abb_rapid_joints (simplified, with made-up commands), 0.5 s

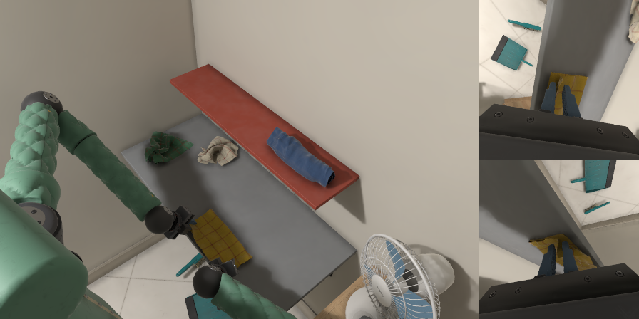R joints 64 19 -106 123 -164 76 -138, 509 175 29, 51 37 -77, -85 34 -40, 14. L joints 74 77 -121 139 11 -69 4, 495 392 29, 55 17 -81, 82 5 57, 14. Torso joints 751. Base. Camera 208 -330 1164, 39 57 -72, 82 -57 0
T_ROB_R: MoveAbsJ [63.6,18.7,-106.0,123.3,-163.9,76.0,-138.5], v10, fine, tool0;
T_ROB_R: g_MoveTo 13.8;
T_ROB_L: MoveAbsJ [74.5,77.0,-121.4,138.6,10.8,-69.2,4.3], v10, fine, tool0;
T_ROB_L: g_MoveTo 13.8;
Set_torso [751.0];
Set_base [0.0,0.0,0.0];

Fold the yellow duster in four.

T_ROB_R: MoveAbsJ [64.3,19.3,-105.8,126.2,-163.3,78.0,-138.0], v50, fine, tool0;
T_ROB_L: MoveAbsJ [74.9,78.5,-120.8,141.4,11.5,-70.8,3.3], v50, fine, tool0;
